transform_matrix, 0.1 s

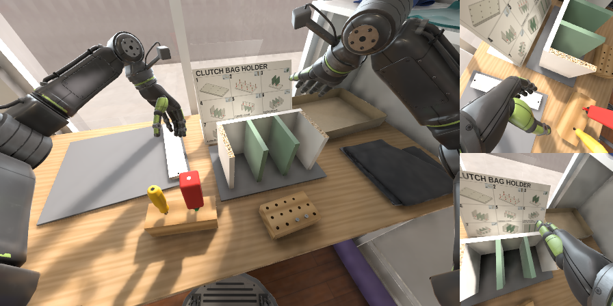R 505 -175 277, -3 29 -96, 93 -35 -14, 27, tips 55 104 74, 27 143 97, 5 150 106, -18 145 97, -39 121 88. L 491 175 196, -69 -8 -72, -67 43 60, 84, tips 15 3 125, 21 -97 126, 4 -96 125, -12 -97 122, -27 -93 108. Base. Head 0 47. Camera 103 0 527, 68 0 -74, 0 -100 0
right matrix: 0.374 0.927 -0.034 0.505 0.890 -0.348 0.293 -0.175 0.260 -0.140 -0.955 0.277; gripper: 0.027; thumb: 0.055 0.104 0.074; index: 0.027 0.143 0.097; middle: 0.005 0.150 0.106; ring: -0.018 0.145 0.097; little: -0.039 0.121 0.088
left matrix: -0.261 -0.673 -0.692 0.491 -0.901 0.428 -0.076 0.175 0.347 0.603 -0.718 0.196; gripper: 0.084; thumb: 0.015 0.003 0.125; index: 0.021 -0.097 0.126; middle: 0.004 -0.096 0.125; ring: -0.012 -0.097 0.122; little: -0.027 -0.093 0.108
base: 0.000 0.000 0.000
head: 0.001 0.823

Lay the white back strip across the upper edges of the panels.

right matrix: 0.270 0.963 -0.027 0.507 0.944 -0.259 0.206 -0.153 0.191 -0.081 -0.978 0.275; index: 0.027 0.142 0.097; middle: 0.005 0.153 0.102; little: -0.040 0.123 0.085
left matrix: -0.487 -0.656 -0.577 0.502 -0.810 0.586 0.018 0.185 0.326 0.477 -0.817 0.177; little: -0.028 -0.097 0.106
head: -0.001 0.822
